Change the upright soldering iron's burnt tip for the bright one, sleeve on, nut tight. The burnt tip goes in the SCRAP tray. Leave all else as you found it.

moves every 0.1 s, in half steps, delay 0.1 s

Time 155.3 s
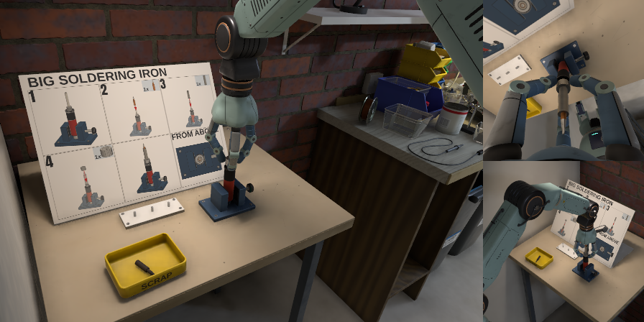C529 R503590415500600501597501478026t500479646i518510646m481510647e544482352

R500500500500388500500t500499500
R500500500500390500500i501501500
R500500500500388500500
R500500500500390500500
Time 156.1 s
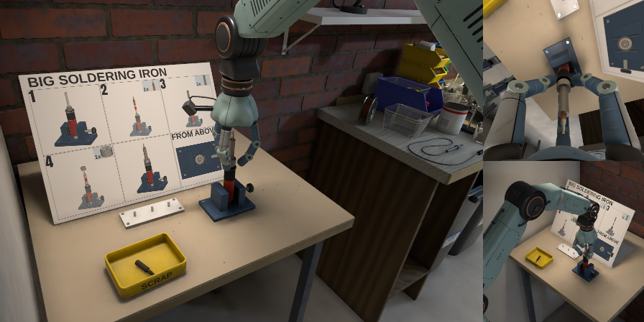C529 R503591415500600499514501599028t500478646i519511646m481511647e543483353

R500498500500388500500
R500500500498388501500
R500500500498388501500
R500500500500390500500
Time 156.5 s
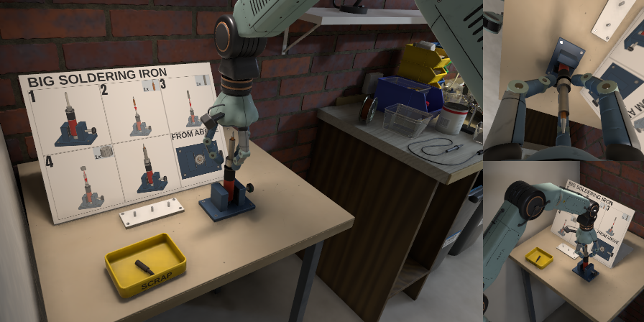C529 R503590415500600499443501582028t500478646i519511646m481511647e543483352

R500500500500390500500
R500500500500390500500
R500500500498390501500
R500500500498388501500
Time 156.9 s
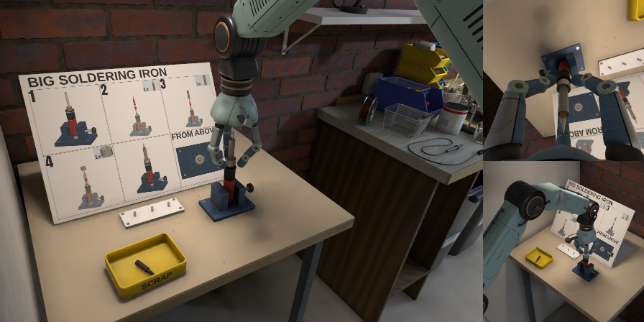C529 R503590415501600500401501515028t500478646i519511646m481511647e543483352

R500500500500390500500
R500500500501386502500
R500500500501388502500
R500500500500388500500
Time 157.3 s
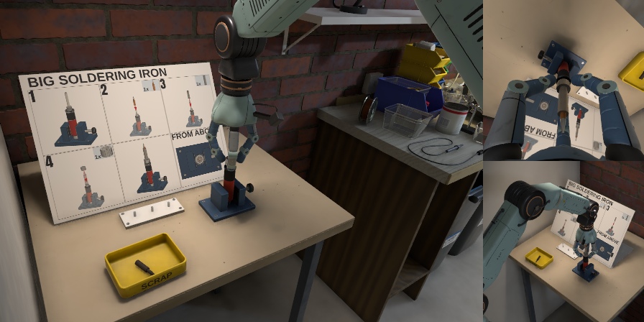C529 R503590415500600500430500429028t500478646i519511646m481511647e544482352

R500500500500388500500
R500502500500390500500
R500500500500396500500
R500500500500432500500
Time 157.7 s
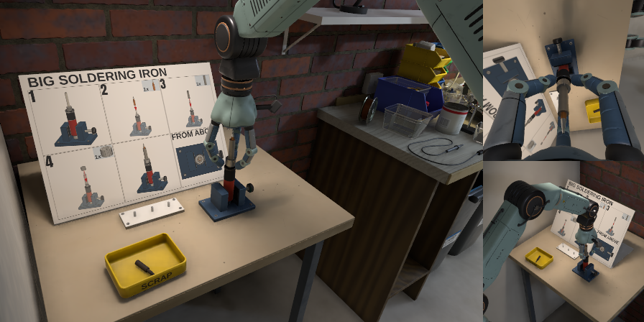C529 R503590415500600501505501400028t500478646i519511646m481511647e543482352

hold
hold
hold
R500500500500502500500t500504500i497498500m505498499
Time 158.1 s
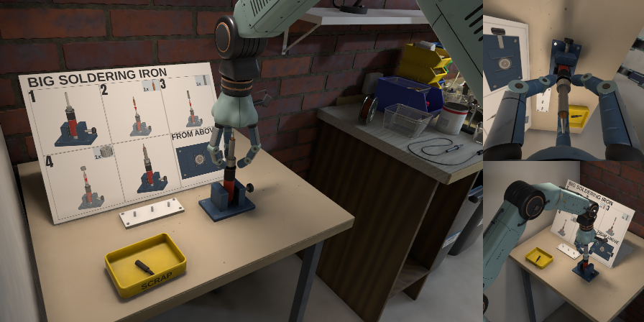C529 R503590415500600501524501403028t500478646i519511646m481511647e544482352

R500500500500504500500m505498499
R500500500500508500500t500504500i496498500m505498500
R500500500500514500500t500504500i496498500m504498500
R500500500500524500500t500504500i496498500m499500500
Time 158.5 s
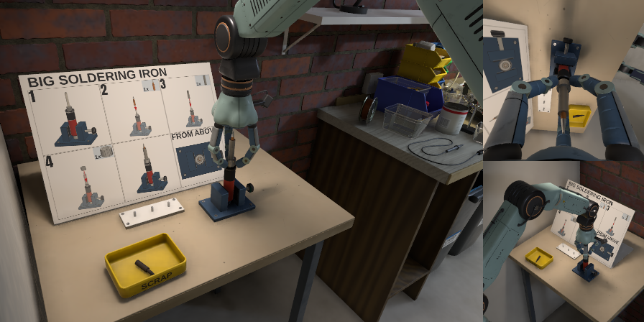C529 R503590415500600501519501402021t500482646i516510646m485509647e544482352

R500500500500538500500t500499500i496498500
R500502500500566500500t500503498i496497497m505496497
R500502500500594500500t500507497i492495495m511493495
R500500500500608500500t500507497i492497496m510494496
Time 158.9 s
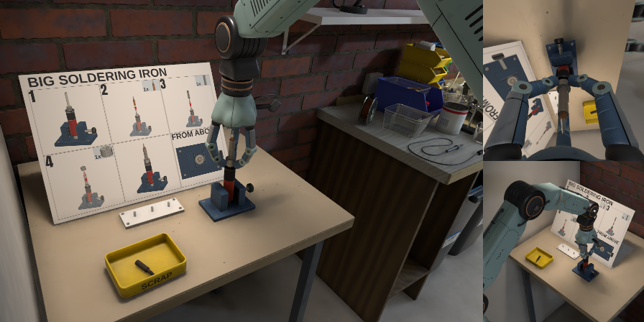C529 R503591415500600501471501404018t500483646i515507646m485509646e544482352

R500500500499614498500t500507497i490498496m510493495
R500500500499610498500t500508497i488498495m511492495
R500500500500610500500t500509496i487497494m512491493
R500500500500614500500i486496493m513490492
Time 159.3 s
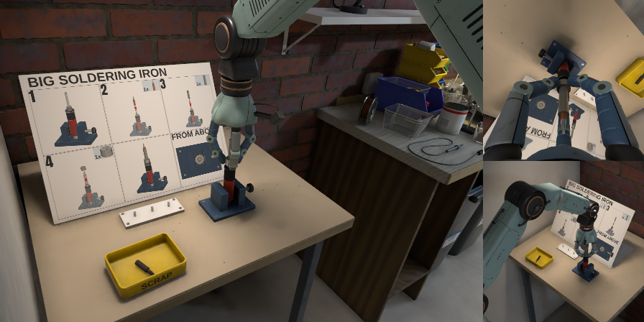C529 R503591415501600500415501448017t500484646i515507646m486509646e543483352

R500500500500612500500t500509495
R500500500502612499500
R500500500502612499500m513491493
R500500500500612500500
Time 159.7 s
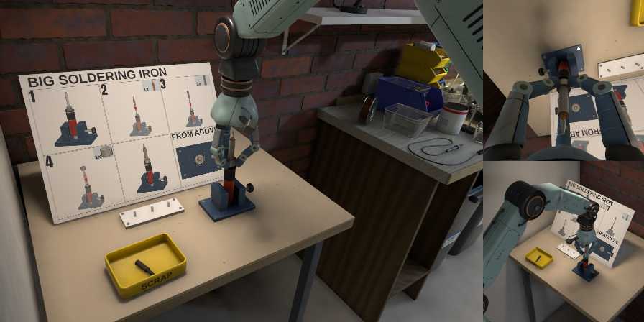C529 R503591415501600500408500539016t500484646i515507646m486509646e543483352

R500500500500610500500
R500498500500612500500
R500498500500612500500
R500500500500610500500
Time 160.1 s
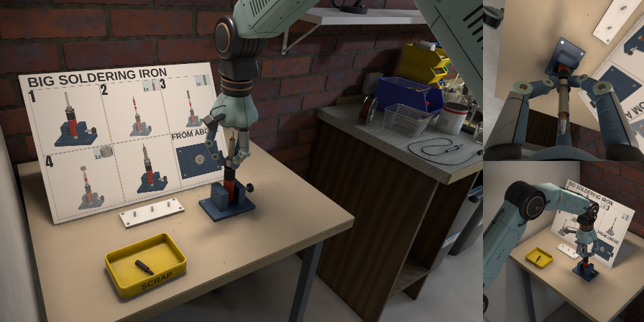C529 R503591415500600500456500590017t500484646i515507646m486509646e543483352

R500500500500612500500t500509496i486497494m512490493
R500500500500614500500
R501500502500612500500
R501500502500612500500
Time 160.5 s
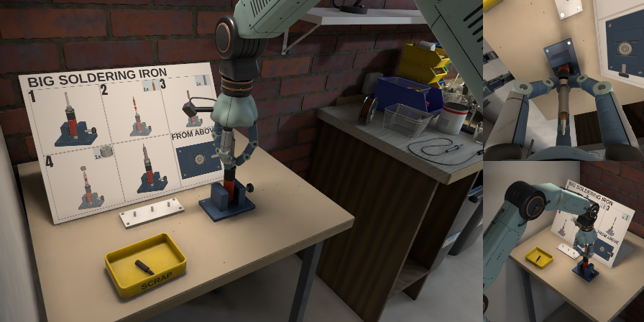C529 R503591415500600500546500589017t500484646i514508646m486508646e544483353

R500500500500612500500
R500500500500610500500
R500500500499612498500
R502500499499612498500
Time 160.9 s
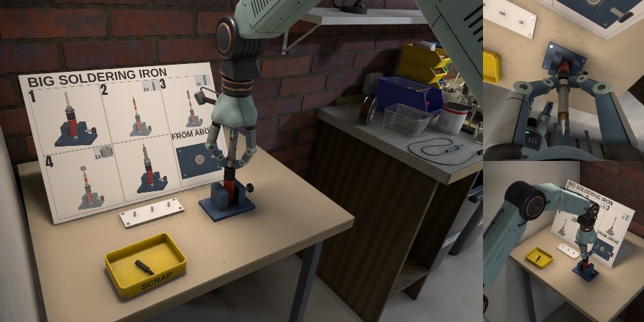C529 R503591415499600500597501525016t500484646i514508646m486508646e544483353

R500500500502610499500
R500498500502610499500
R500498500500604500500
R500500500500568500500
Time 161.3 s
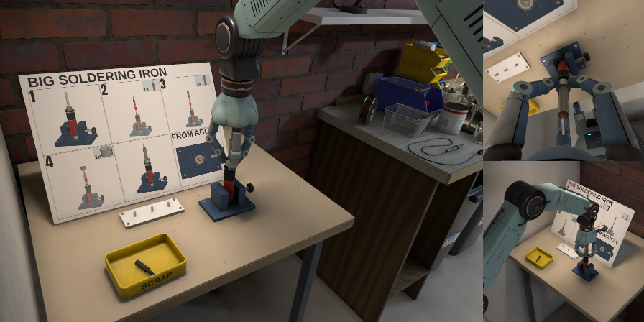C529 R503591415500600500590500456017t500484646i514508646m486508646e544482352

hold
R500500500500504500500t500508497i489497495m511492494
Rt500506497i491498496m509493495
hold
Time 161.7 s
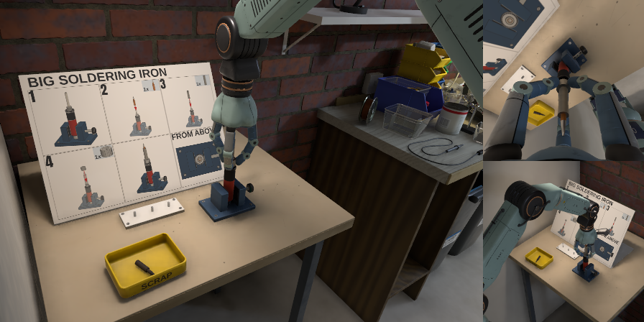C529 R503591415499600500579501438017t500484646i514509646m486508646e544482352

Rt500505498i493498497m507495496
R500500500500498500500t500502499i498499499m503498499
R500500500500494500500t500499500i501501500m499500500
R500500500500476500500t500497500i503502500m497501500
R500500500500454500500t500496500i503502500m497502500
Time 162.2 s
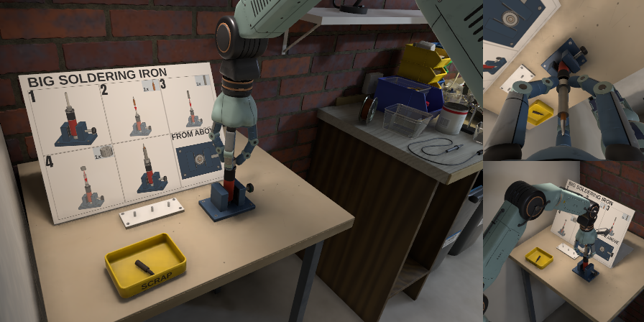C529 R503591415499600500583501445021t500482646i515510646m484509647e544482352

R500500500500424500500
R500500500500400500500m498502500
R500500500500392500500t500499500i502501500
R500500500500388500500t500499500
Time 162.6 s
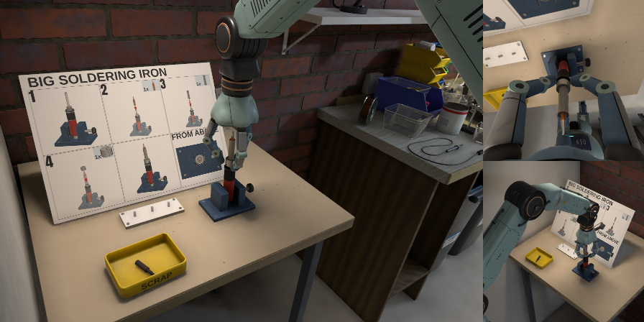C529 R503591415500600500600500509027t500479646i518511646m481511647e543483352

R500500500500390500500
R500500500498388501500
R500500500498388501500
R500500500498388501500
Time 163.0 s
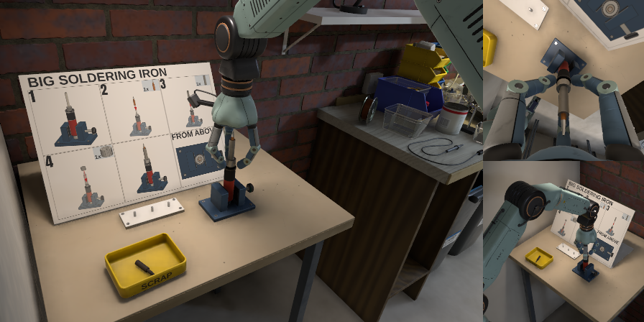C529 R503591415500600500561500580028t500478646i519512646m481511647e543483353

R500500500501388502500
R500500500501388502500
R500500500500390500500
R500500500499390498500
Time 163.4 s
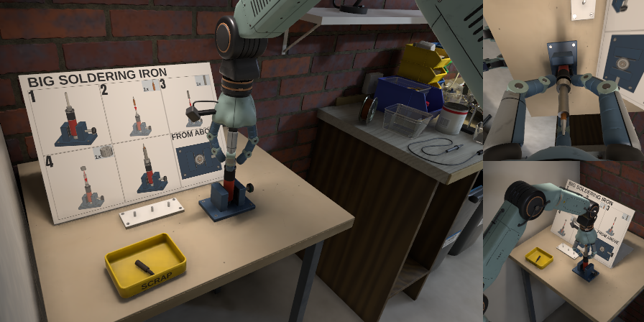C529 R503591415500600500483500599028t500478646i519512646m481511647e543483352

R500500500498386501500
R500500500498386501500
R500500500500388500500
R500500500500390500500
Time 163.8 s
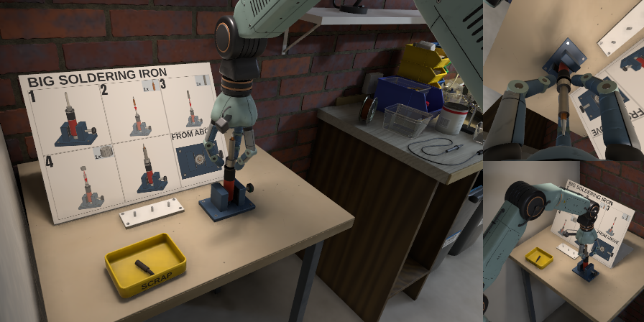C529 R503591415500600499421501561028t500478646i519512646m481511647e543483353

R500500500500388500500
R500500500500390500500
R500500500500388500500
R500500500498388501500
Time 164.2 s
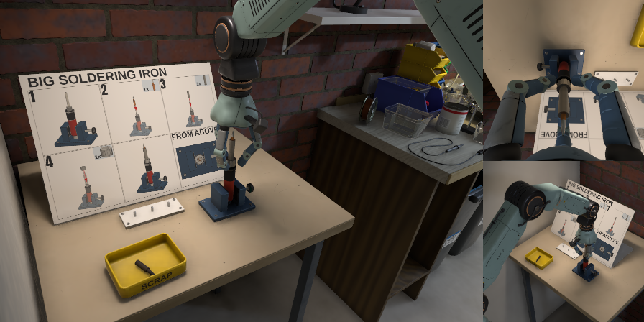C529 R503591415501600500402501483028t500478646i519512646m481511647e543483352

R500500500498390501500
R500500500500388500500
R500500500501388502500
R500500500500390500500
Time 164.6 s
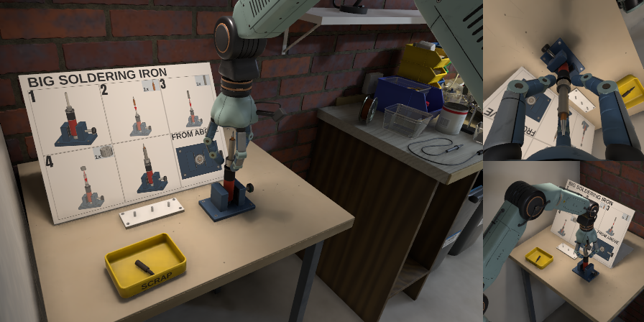C529 R503591415500600500455500411028t500478646i519512646m481511647e543482352

R500500500500390500500
R500500500500394500500
R500500500500434500500
R500500500500476500500
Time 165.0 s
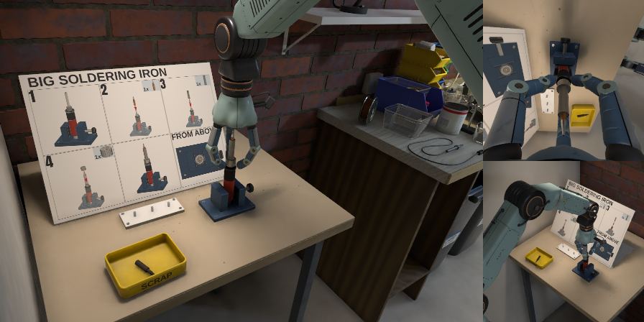C529 R503591415500600501522501402028t500478646i519512646m481511647e543482352

hold
hold
R500500500500502500500t500504501i497498501m504497500
R500500500500504500500
R500500500500508500500t500504500i497497500m504497500
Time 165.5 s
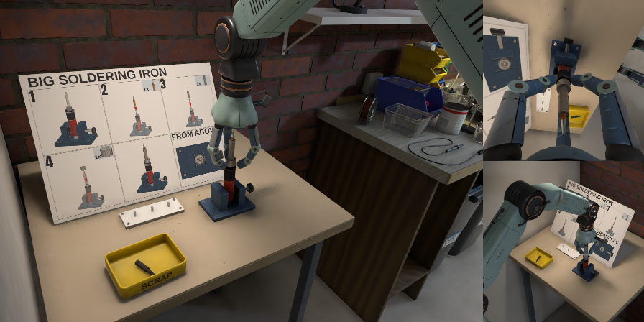C529 R503591415500600501523501403025t500480647i518511647m482510647e543482352

R500500500500514500500t500506500i495497500m505497500
R500500500500524500500t500506500i495497500m503499500
R500500500500538500500t500501500i495497500m500500499
R502500499500566500500t500504498i495497497m506496497
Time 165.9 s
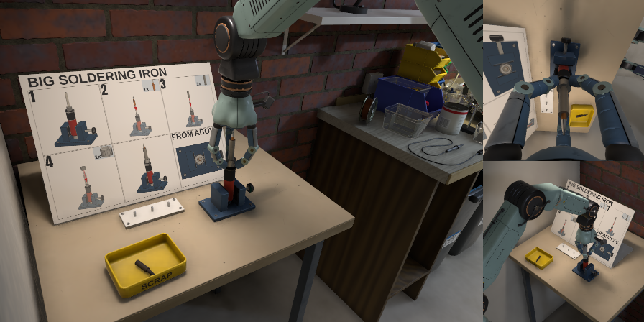C529 R503591415500600501512501401019t500484648i515509648m485509648e543482352

R502500499500594500500t500508495i490495494m511493494
R500500500500608500500t500510495i489495493m512492494
R500500500500610500500t500510495i488494493m513492493
R500500500500612500500t500511495i487493493m514491493
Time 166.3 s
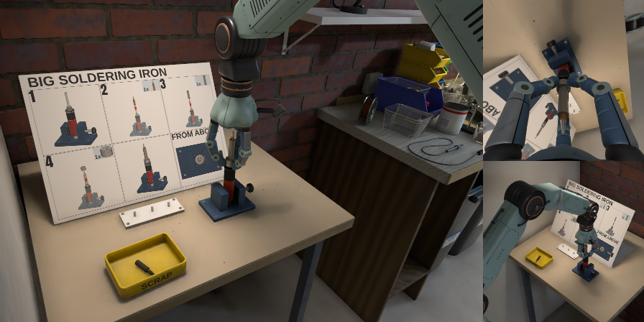C529 R503591415500600500443500418017t500484647i514508647m486508647e543482352

R500500500500612500500m514491492
R500500500499614498500
R500500500499612498500
R500500500500610500500
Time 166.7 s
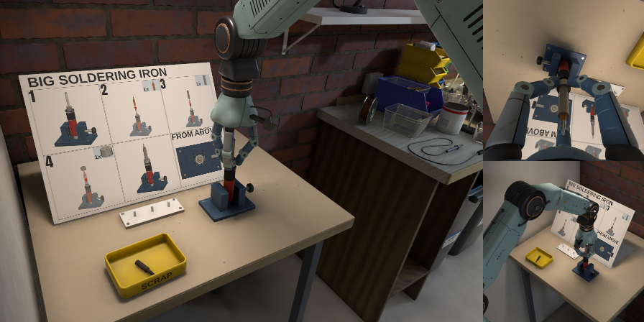C529 R503591415501600500401501488016t500484647i514508646m486508647e543483353

R500498500502612499500
R500498500500612500500
R500500500500612500500
R500500500500612500500
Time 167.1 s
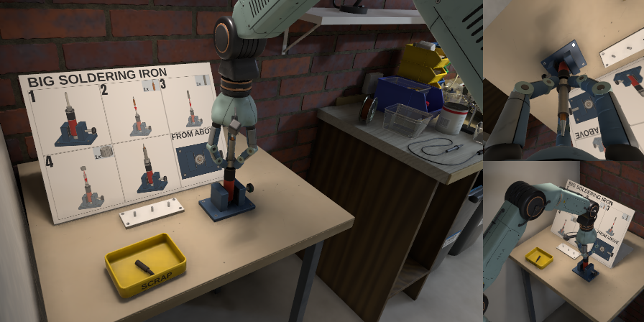C529 R503591415500600499423500564016t500484647i514508646m486508647e543483353

R500500500500614500500
R500500500500612500500
R500498500502612499500
R500500500502612499500
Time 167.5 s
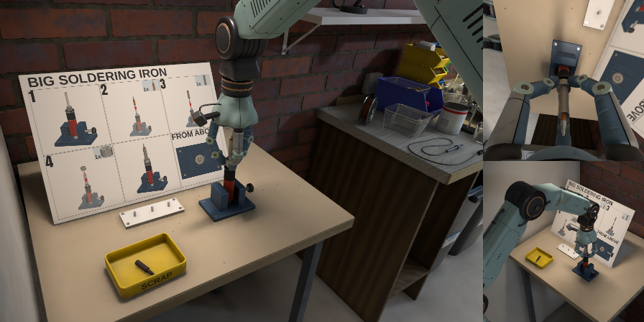C529 R503591415500600499486500599016t500484647i514508646m486508646e543483353

R500500500500612500500t500511494i486494492m513490492
R500498500500612500500
R500500500500612500500
R500500500500612500500
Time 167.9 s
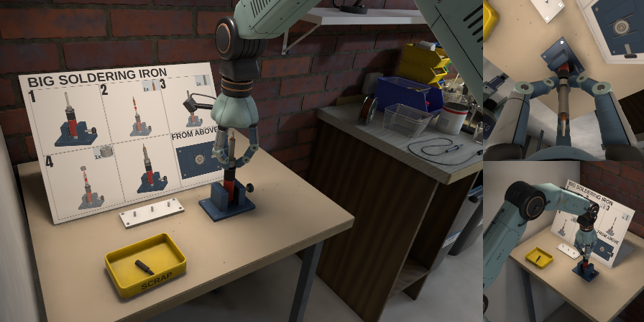C529 R503591415500600500571500570016t500484646i514508646m486508647e543483353

R500498500500612500500
R500498500500612500500
R500498500500612500500
R500498500500612500500
